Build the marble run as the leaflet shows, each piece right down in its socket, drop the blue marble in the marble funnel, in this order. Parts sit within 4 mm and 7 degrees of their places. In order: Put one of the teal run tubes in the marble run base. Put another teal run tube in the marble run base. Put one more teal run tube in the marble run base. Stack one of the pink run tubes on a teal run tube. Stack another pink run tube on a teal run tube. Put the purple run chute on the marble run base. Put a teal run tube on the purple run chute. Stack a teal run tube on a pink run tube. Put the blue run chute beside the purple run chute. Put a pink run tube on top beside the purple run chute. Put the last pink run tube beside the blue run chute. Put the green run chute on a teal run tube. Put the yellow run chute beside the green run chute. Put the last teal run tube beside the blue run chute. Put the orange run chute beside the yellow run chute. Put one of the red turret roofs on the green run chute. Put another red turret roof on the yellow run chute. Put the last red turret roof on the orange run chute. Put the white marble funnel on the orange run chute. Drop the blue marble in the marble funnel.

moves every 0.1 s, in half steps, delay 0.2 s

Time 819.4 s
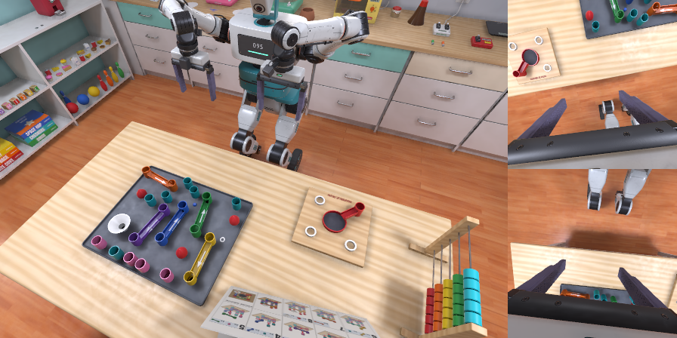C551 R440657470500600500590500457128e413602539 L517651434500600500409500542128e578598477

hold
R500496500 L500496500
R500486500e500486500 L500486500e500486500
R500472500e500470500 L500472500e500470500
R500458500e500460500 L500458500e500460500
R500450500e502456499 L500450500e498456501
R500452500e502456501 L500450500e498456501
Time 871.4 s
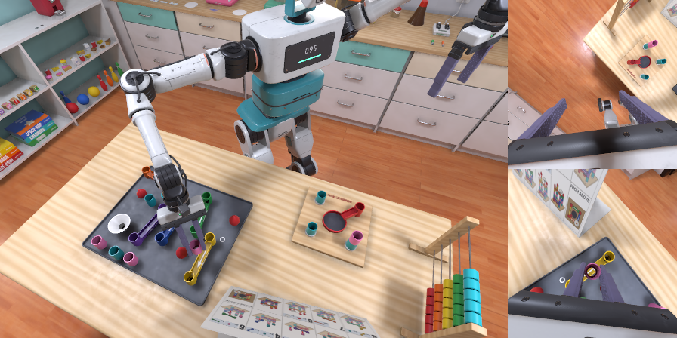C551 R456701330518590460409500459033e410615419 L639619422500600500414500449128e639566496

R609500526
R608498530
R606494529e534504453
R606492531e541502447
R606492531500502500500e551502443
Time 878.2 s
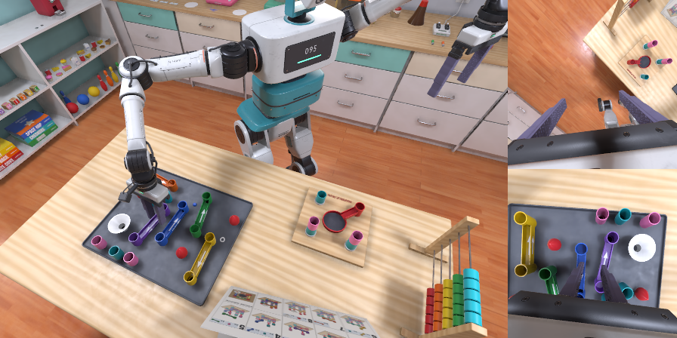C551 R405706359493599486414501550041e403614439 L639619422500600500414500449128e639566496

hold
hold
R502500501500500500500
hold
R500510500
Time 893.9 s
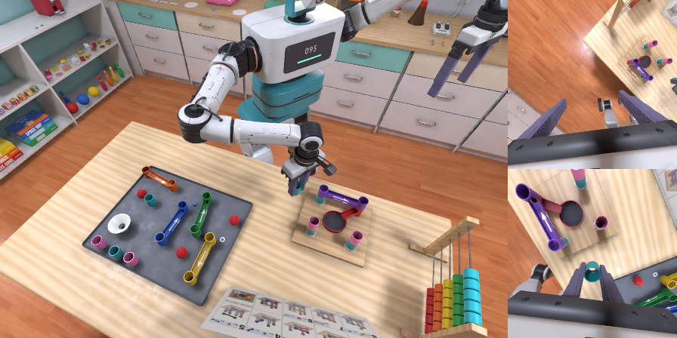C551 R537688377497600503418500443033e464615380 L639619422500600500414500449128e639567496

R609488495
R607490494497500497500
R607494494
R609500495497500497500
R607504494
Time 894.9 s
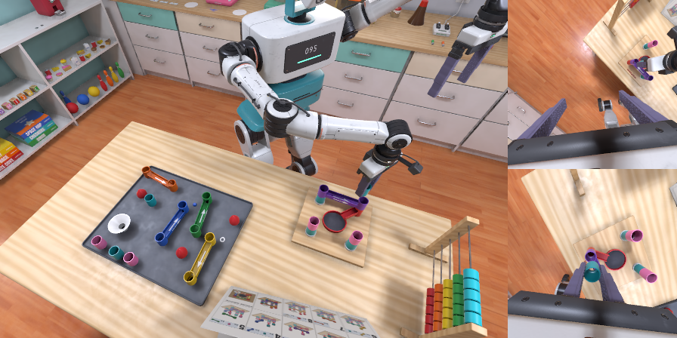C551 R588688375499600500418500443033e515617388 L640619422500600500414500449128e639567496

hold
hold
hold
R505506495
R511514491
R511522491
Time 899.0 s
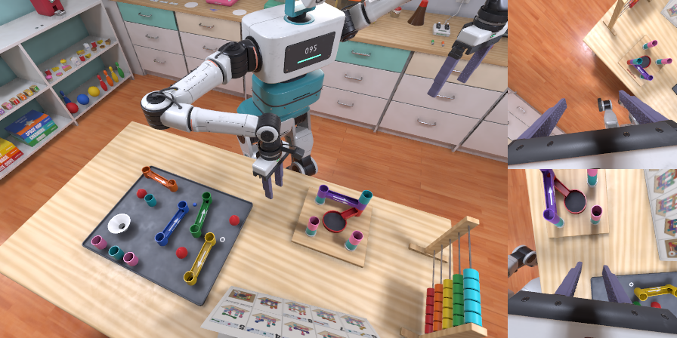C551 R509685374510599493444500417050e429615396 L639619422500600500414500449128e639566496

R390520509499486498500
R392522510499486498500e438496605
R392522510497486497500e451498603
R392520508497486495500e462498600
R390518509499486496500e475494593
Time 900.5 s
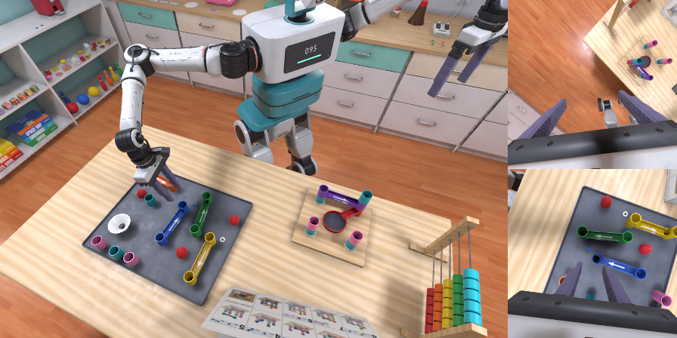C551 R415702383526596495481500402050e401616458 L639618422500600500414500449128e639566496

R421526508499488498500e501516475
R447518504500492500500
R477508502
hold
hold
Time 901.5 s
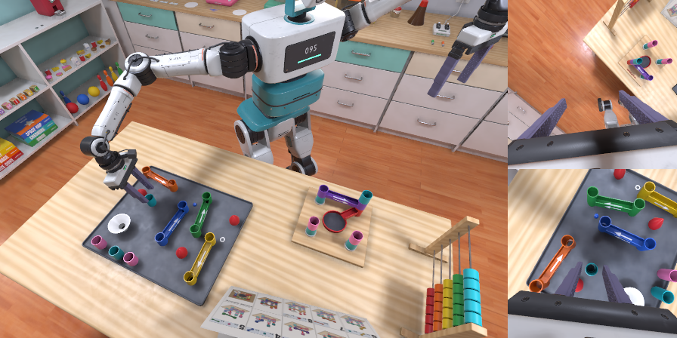C551 R395710386529596497491500400050e401620452 L640619422500600500414500449128e639566496

R500536500
R500518500
hold
R500502500
R500500500500500500460
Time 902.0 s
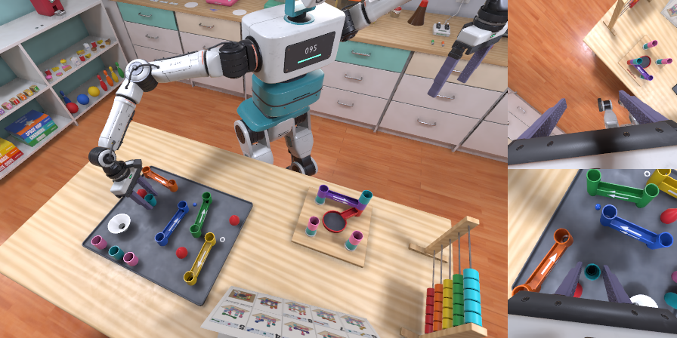C551 R395720386529596498491500400050e401623450 L639619422500600500414500449128e639566496

R500500500500500500460
R500500500500500500460
hold
R500500500500500500460
R500500500500500500490
R500494500500500500490
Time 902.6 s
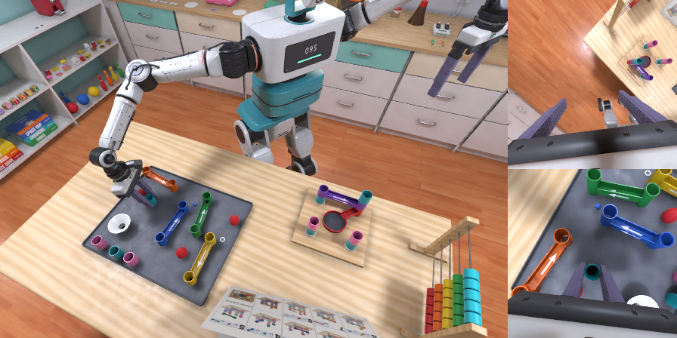C551 R395720386529596497491500400032e401623450 L639619422500600500414500449128e639566496

R500470500500500500490e498496514
R504444499
R528430495
R558430487501500498500
R582444481
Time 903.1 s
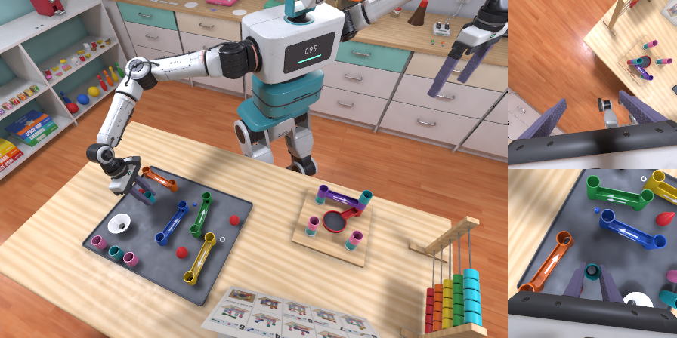C551 R396712385529596497491500400032e401619454 L639619422500600500414500449128e639567496

R598458477e499490502
R604468475e500494494
R607472473501502498500e500496484
R607474473
R605474473
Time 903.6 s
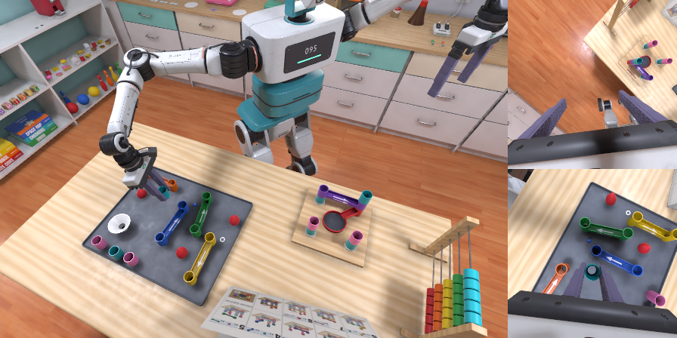C551 R420699379529596497491500400032e401615453 L639619422500600500414500449128e639567496

R604476475
R606476475
R606476475e508502448
R606476475e514506442
R607478473e518506434
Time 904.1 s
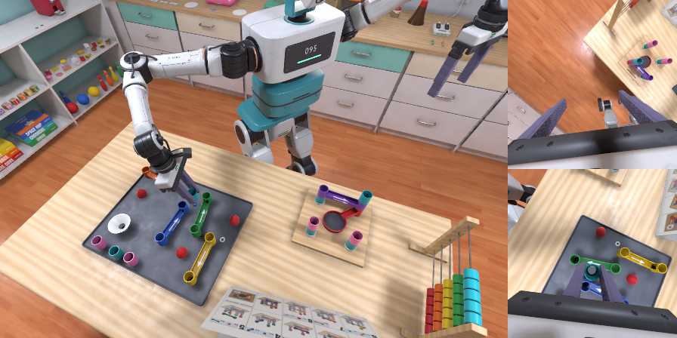C551 R449692372529596497490500400032e402614441 L639619422500600500414500449128e639567496

R607480473
R607482473498502499500
R607482473
R606484475
R607488473501500498500
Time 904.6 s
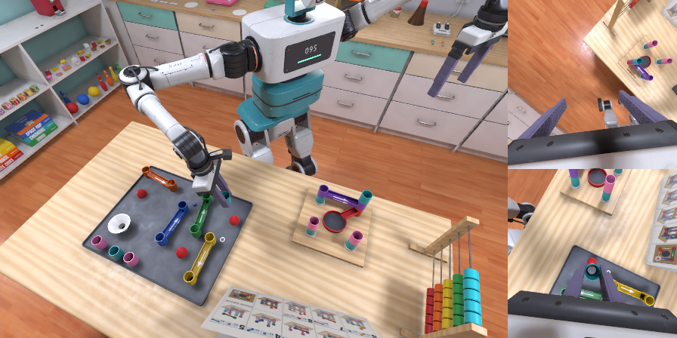C551 R476687366529596497490500401032e407615424 L639619422500600500414500449128e639566496

R609490474
R609492474
R607494473498502499500
R607496473e579494430
R609498474e583494438
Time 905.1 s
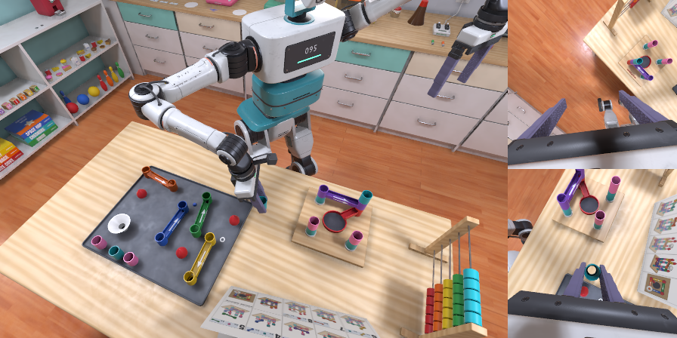C551 R508684358529596497489500401032e427614398 L639619422500600500414500449128e639566496

R609498472e594498445
R607502473e596496452
R607502473e598498458
R607504473
R609508474500502500500
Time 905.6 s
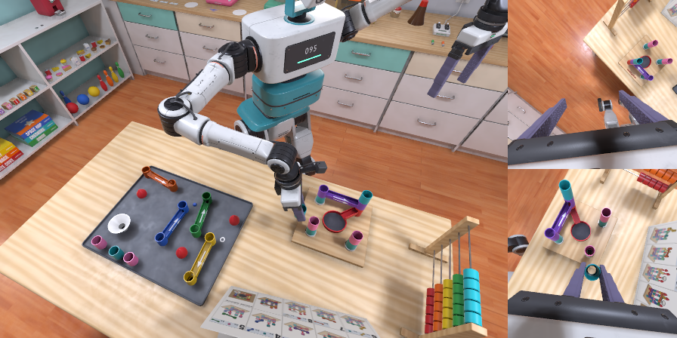C551 R538683350529596497489500401032e453613383 L639619422500600500414500449128e639567496

R609508472
R605510473
R589514477
R569516482
R538510490
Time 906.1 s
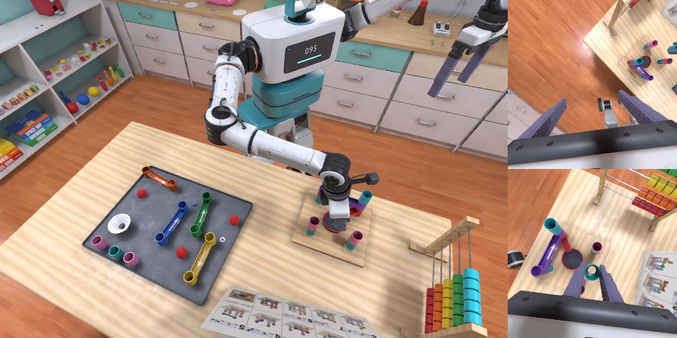C551 R567686343529596498488501401032e484616379 L640619422500600500414500449128e639566496

hold
R499500498
hold
R501502498
R509508496
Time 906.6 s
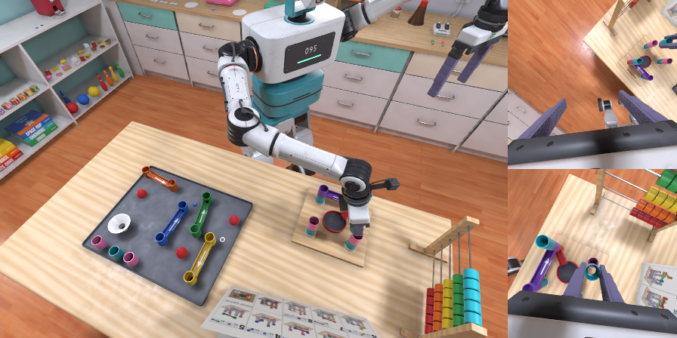C551 R575687342529596496488500401032e489617380 L639618422500600500414500449128e639567496

R520516495
R522522496
R518522495498502499500
R509522496
R502520499
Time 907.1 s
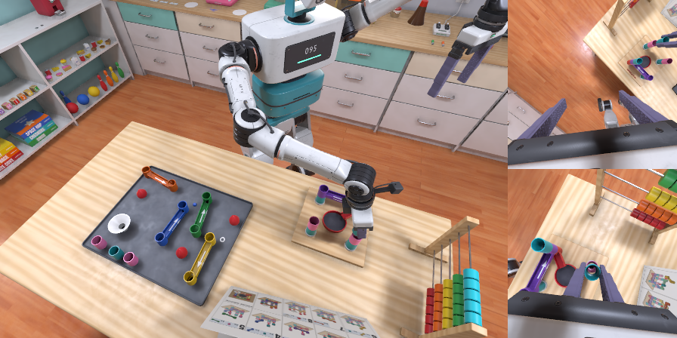C551 R578691341529596497488500401032e495619381 L640619422500600500414500449128e639567496

R500518500
R500514500
R499512502
R499512502
hold
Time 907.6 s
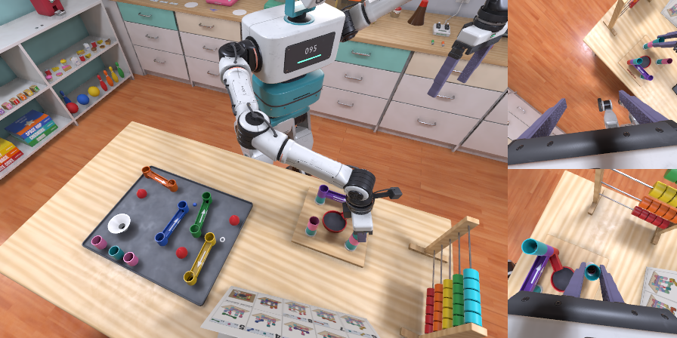C551 R579696340529596496487500401032e495621381 L639619422500600500414500449128e639567496

hold
hold
R500506500500500500515
hold
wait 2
R501504498
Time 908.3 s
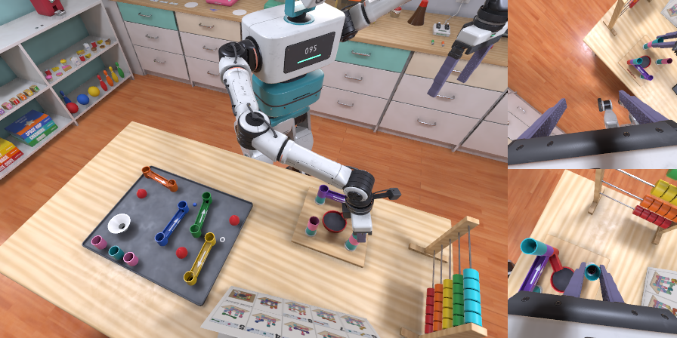C551 R579697340529596496487500401040e495622381 L639619422500600500414500449128e639567496

hold
R500484500
R500462500
R483448502500506500500
R452448508501516502500
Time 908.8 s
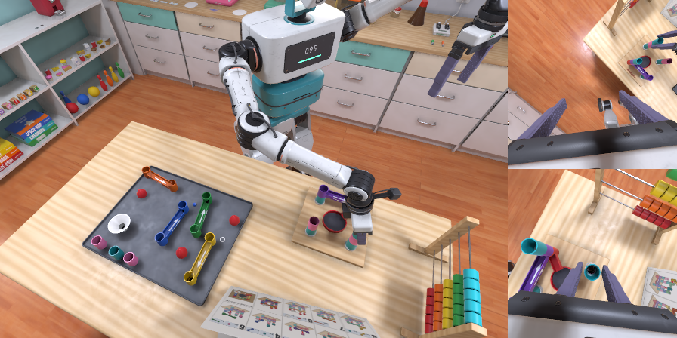C551 R579695340529596496487500401047e495622381 L639619422500600500414500449128e639567496

R421460509501526504500
R399476512503532505500
R391490514503534505493
R388500515502534507500e407482508
R390506516504536507500e409488515
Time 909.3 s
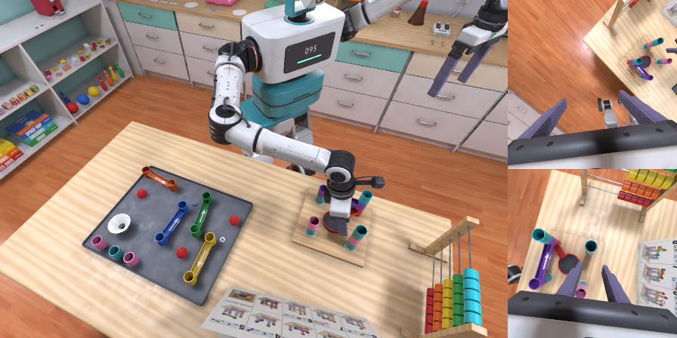C551 R558684343525596490464499407047e472613379 L639619422500600500414500449128e639567496

R390510516505536505500e416494519
R390514516505536505500
R390516516505536505500
R390518516505536505500
R390522516507536506500
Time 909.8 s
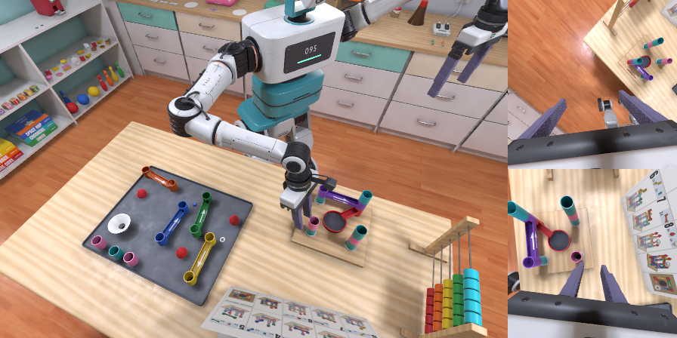C551 R527687347516598486434500425040e448612385 L639619422500600500414500449128e639567496

R392524516507536506500
R392524516505536504500
R392522516505536504500
R392522514507534504500
R392522514507534504500
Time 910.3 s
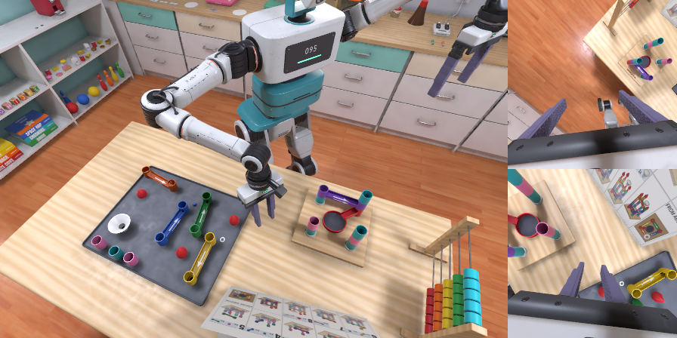C551 R497693352508599486412500452040e428614397 L639619422500600500414500449128e639567496

R391522514505536504500
R393522512505536504500
R393520512506536502500
R393520512506536502500
R391518512506536502500
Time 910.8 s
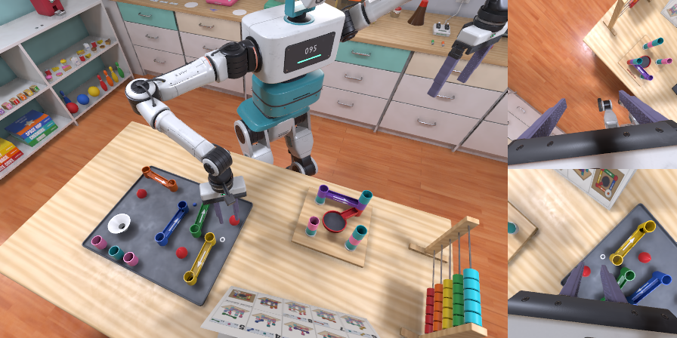C551 R468699355502600491401500483040e414615413 L639619422500600500414500449128e639567496

R392518514506536502500
R392516514506536500500e477504548 Le501500498
R393518512506536500500e483508541
R395518513506536500500
R403518513506534500500
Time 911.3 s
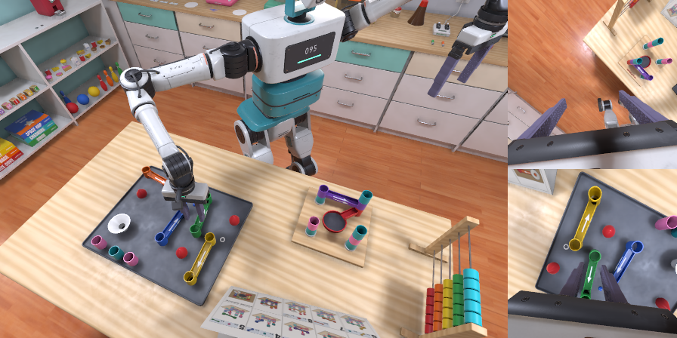C551 R438704359500600496402501518040e406616427 L639619422500600500414500449128e639567496

R418520511504528499500
R444516508502520501500
R475508501
hold
hold
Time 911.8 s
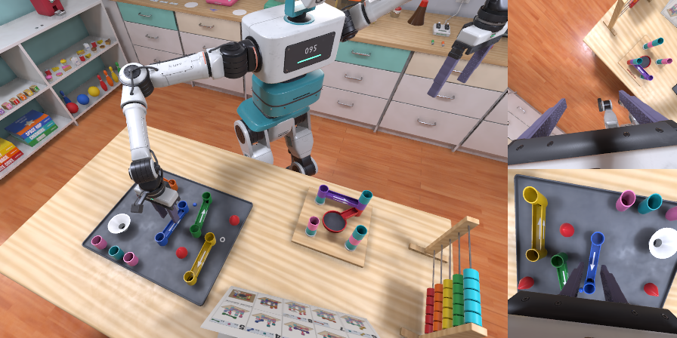C551 R420708361500600500408500539040e405615431 L639619422500600500414500449128e639567496

R502500501
hold
R500502500
R500520500
R501542498502500501500
R501556498
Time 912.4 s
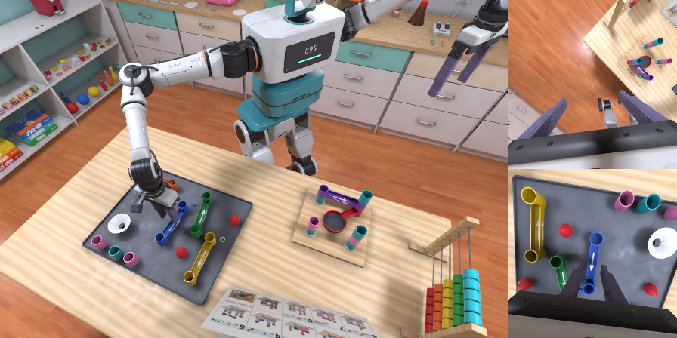C551 R420709361500600499408500539040e405615430 L639619422500600500414500449128e639567496

R500558500
R500542500
R500520500
R500506500
R500502500
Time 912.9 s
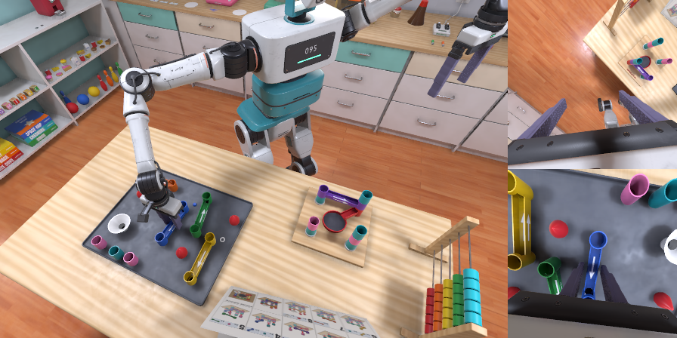C551 R420722361500600501408499539040e408616424 L639619422500600500414500449128e639567496

hold
R500500500500500500460
hold
hold
hold
hold
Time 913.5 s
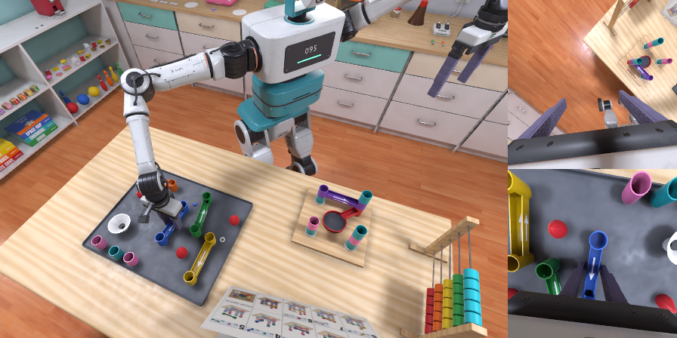C551 R420722361500600500408500539039e408616424 L639619422500600500414500449128e639567496

hold
R500494500
R500470500
R504442499e490506530
R529428502e488506528
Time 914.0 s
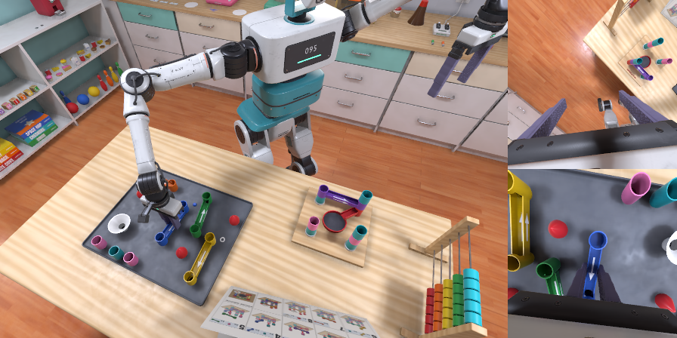C551 R420719361500600500408500539025e407615425 L639619422500600500414500449128e639567496

R557428503
R582442504
R599460502
R607472502502498499500
R611478503
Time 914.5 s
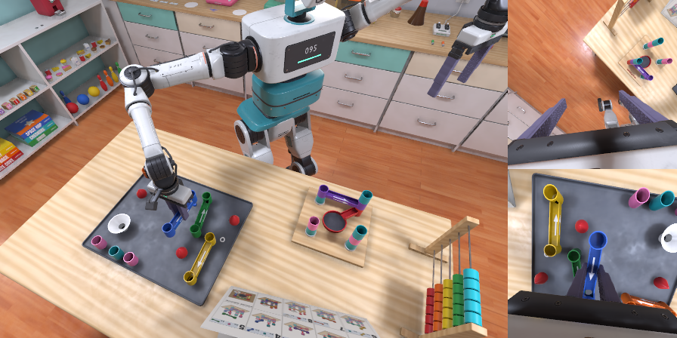C551 R437703362499600500408499539025e406616427 L639619422500600500414500449128e639567496

R613480504
R611482505
R611486505
R611488505
R611488505
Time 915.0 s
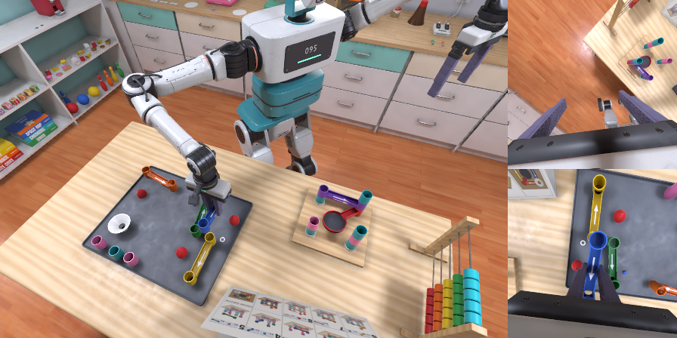C551 R467698363500600501408499539025e414615413 L639619422500600500414500449128e639566496

R612488506e558494433
R612486506e564490432
R612486508e571492438
R609488509e577492444
R609486509500498500500e581490447
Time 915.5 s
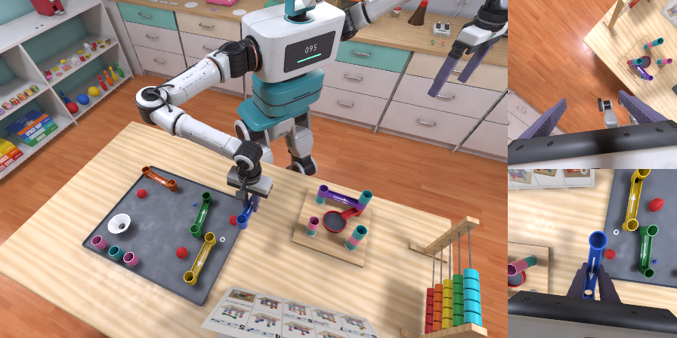C551 R498694365500600501408499539025e431614395 L639619422500600500414500449128e640566496

R609486511
R611486512
R611488512499500498500
R609490511
R597492510
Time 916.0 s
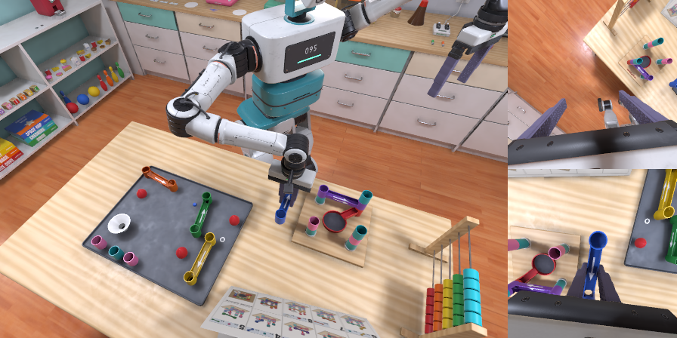C551 R528691368499600501407499538025e456612382 L639619422500600500414500449128e639566496

R579494507498498499500
R545498504e543494495
hold
hold
hold
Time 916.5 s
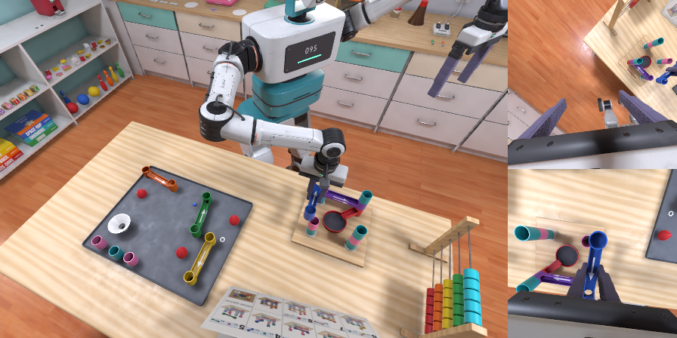C551 R545690369499600500407499537025e472612379 L640619422500600500414500449128e639566496

hold
hold
R514506502
R529514502
R531522500
R525526501
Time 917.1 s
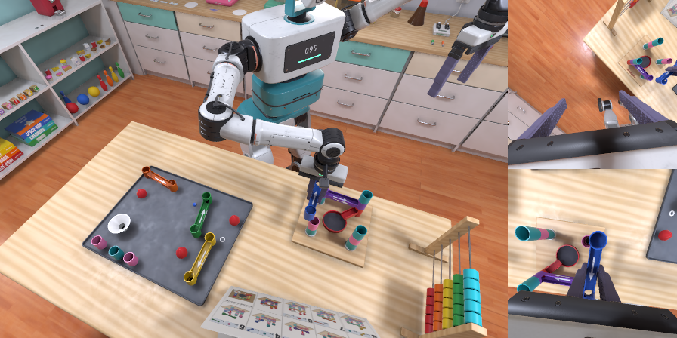C551 R547690369500600500407500537025e475612379 L639618422500600500414500449128e639566496

R512524501
R504518499
R500516500
R499514502
R500514500
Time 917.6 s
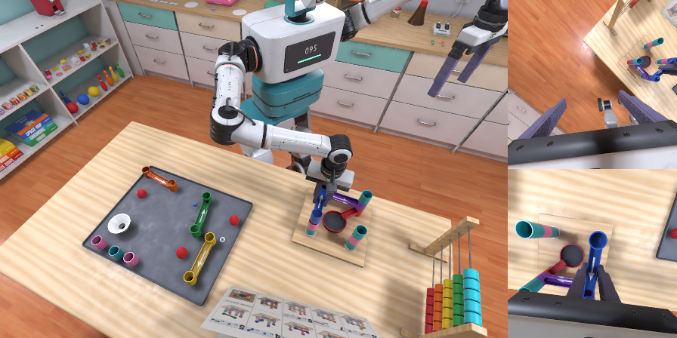C551 R551696369500600500407500537025e478615379 L639619422500600500414500449128e639566496

R500512500
hold
hold
R500506500500500500513
hold
hold
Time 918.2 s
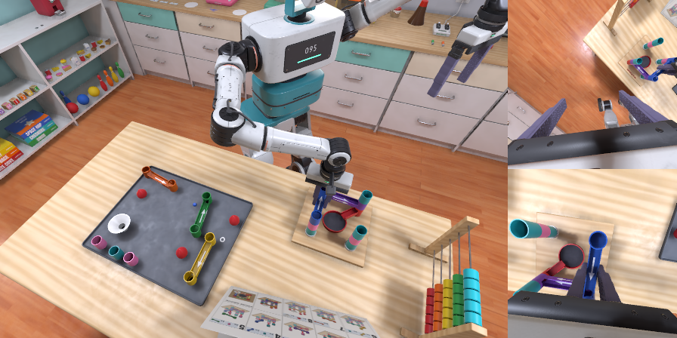C551 R551698370500600500407500537025e479616379 L639618422500600500414500449128e639566496

hold
R500494500
R498474499
R494452498
R477438494
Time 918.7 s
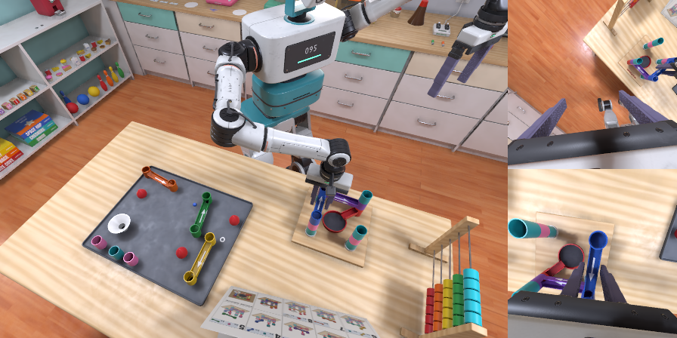C551 R551698370500600500407500537038e478615379 L639619422500600500414500449128e640567496

R451434489498502501500
R424448481
R404468478498500501511
R397482476497500503500e412488519
R395490475495500503500e410490527
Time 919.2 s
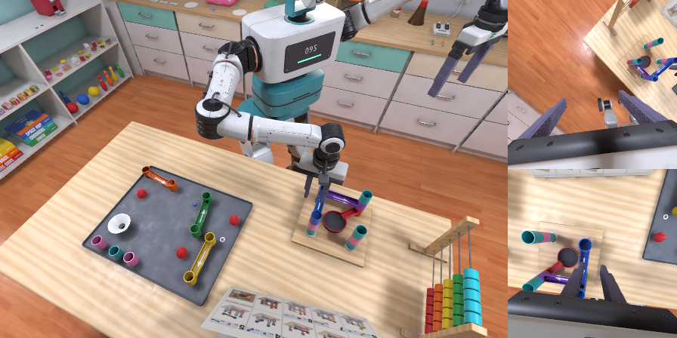C551 R541684367500600498407500538038e468609380 L640619422500600500414500449128e640567496

R395498475495502503500
R395504475495502503500
R395508475
R395514475497500503500
R397518476495502505500
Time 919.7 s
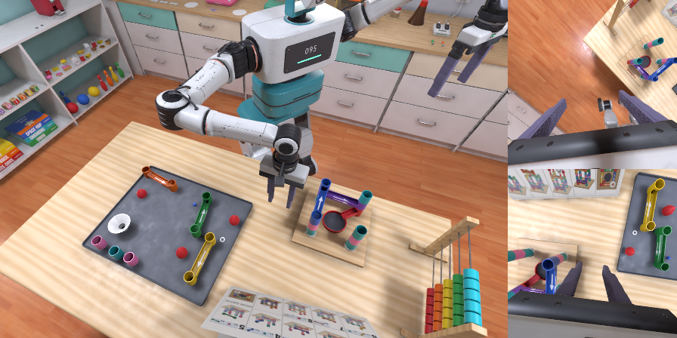C551 R513682360498600494408501539049e442609388 L639619422500600500414500449128e639567496

R397520474495502505500
R397522474495500503500
R397522474495500503500
R398522472495502503500
R398520472495502503500
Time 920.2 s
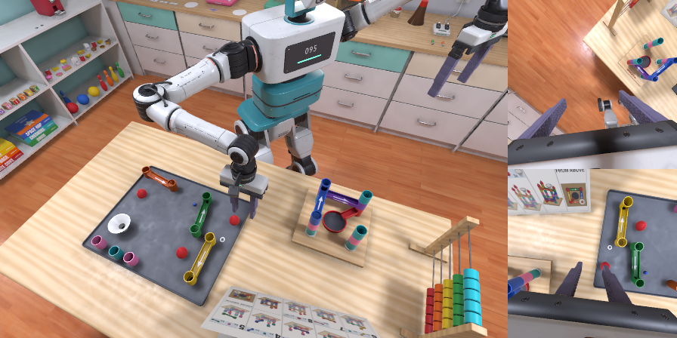C551 R484687353496599490408500539049e424613401 L639619422500600500414500449128e639567496

R398520472495502503500
R398520470493502502500
R396520470493500504500
R396518470495500505500
R398518470495502503500
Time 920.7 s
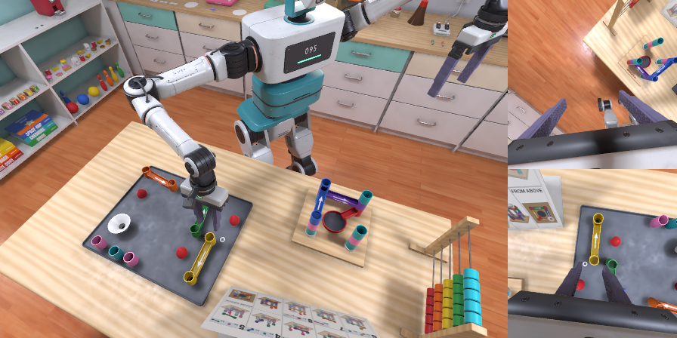C551 R456692346494599485409500540049e413615414 L639619422500600500414500449128e639567496

R398518470493502502500
R398518470493502502500e491506516
R399516468495502505500e495508509 Le498494501
R399518468495502505500
R399518468493500502500
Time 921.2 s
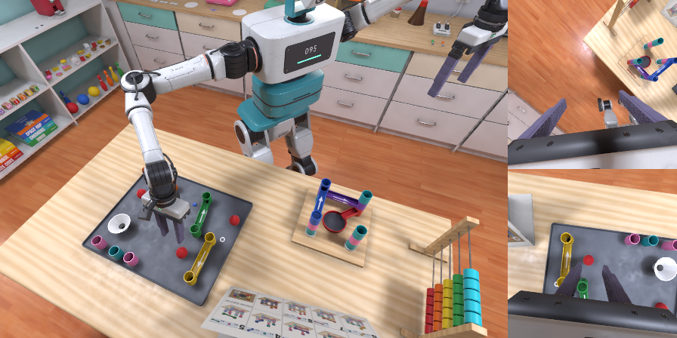C551 R424698337491598480409500541049e409616421 L639619422500600500414500449128e639567496

R396526472493500502500
R403526469493502504500
R420528474495502505500
R439526481495500503500
R466516489
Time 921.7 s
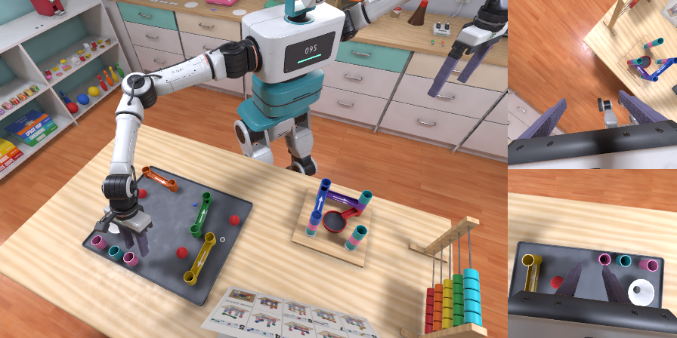C551 R397704329488596475409500543049e412616416 L639619422500600500414500449128e639566496

hold
hold
R502500501
R500504500
R500522500
